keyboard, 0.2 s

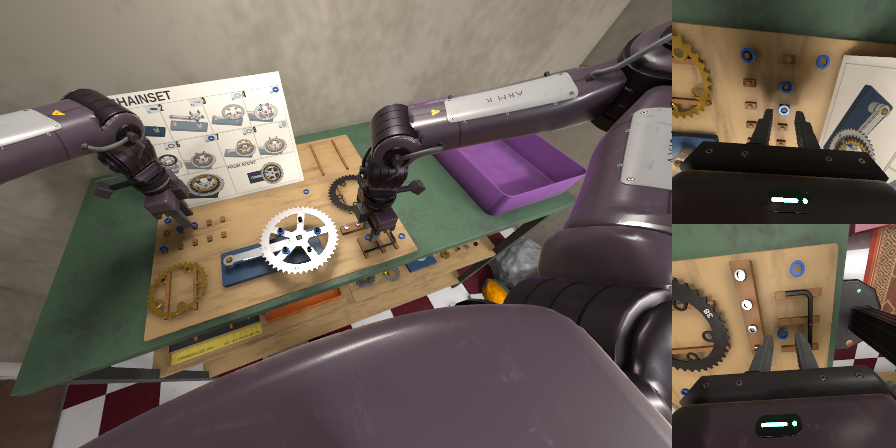R 90 492 313, 0 100 0, 33 0 -94, 30. L -395 483 349, 0 100 0, -33 1 94, 31. Base. Camera 1387, 0 83 56, 100 0 0

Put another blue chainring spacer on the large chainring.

R> f6
